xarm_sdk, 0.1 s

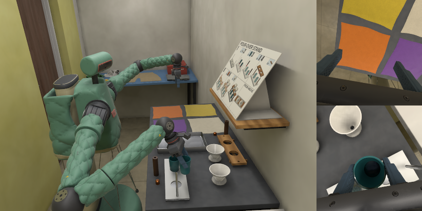R 552 -539 956, 45 -16 -88, -34 -94 0, 56. L 636 351 1076, 0 0 -100, 0 -100 0, 110. Base. Camera 398 -1450 1626, 4 93 -38, 100 -6 -6
right.set_servo_cartesian([552.4, -539.1, 955.6, -179.7, -28.2, -19.8])
right.set_gripper_position(436)
left.set_servo_cartesian([636.4, 351.2, 1075.6, -179.9, 0.1, 0.0])
left.set_gripper_position(850)
base.move(0.0, 0.0, 0.0)

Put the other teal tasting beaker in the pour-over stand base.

right.set_servo_cartesian([520.5, -555.2, 943.2, -180.1, -28.1, -19.8])
right.set_gripper_position(399)
left.set_servo_cartesian([636.2, 351.5, 1075.9, -179.9, 0.1, 0.0])
base.move(0.1, -0.1, 0.0)
